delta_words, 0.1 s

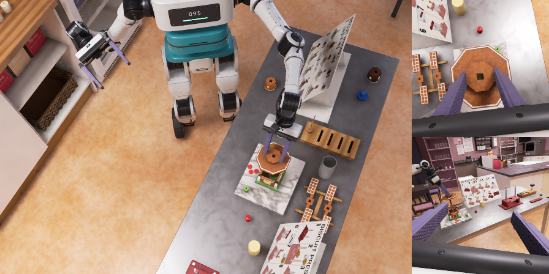R -452 1330 991, 64 16 -75, -76 26 -59, 128. L 153 1488 695, -17 92 -34, -89 0 45, 54. Base. Camera 1725, -6 88 47, 100 7 0

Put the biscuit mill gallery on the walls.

R right 0 L down 22 close 1 B500500500
